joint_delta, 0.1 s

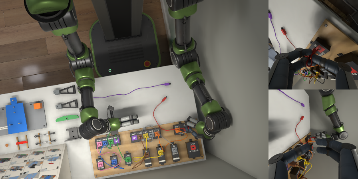R joints -2 10 110 37 -111 -75, 502 -9 115, -2 96 -27, -8 27 96, 14, tips 0 -16 129, 12 15 130, -12 15 131. L joints 10 21 99 14 -97 -149, 583 214 58, -17 -53 -83, 84 36 -40, 0, tips 0 4 126, 12 -11 134, -12 2 126. Torso joints 546. Base. Camera 461 -22 1401, -7 2 -100, 18 98 0

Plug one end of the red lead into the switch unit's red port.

R500500500500500500501t500500500i500500500m500500500 Lt500491494i500516490m500502500 B500500500
